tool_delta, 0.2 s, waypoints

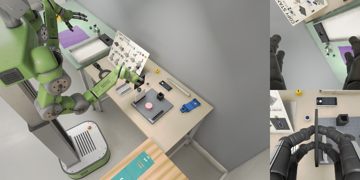R 29 988 867, 47 77 43, 67 0 -75, 0, tips 18 -4 146, 18 10 145, -18 9 146, -18 -5 145. L -429 764 1239, 47 79 40, -84 53 -7, 126, tips 18 74 147, 18 -74 147, -18 -74 147, -18 74 147. Base. Camera 1203, 0 79 62, 100 0 0

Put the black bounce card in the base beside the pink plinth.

R508556494499500500501t500530479i500458469m500457467r500540469 L500500500
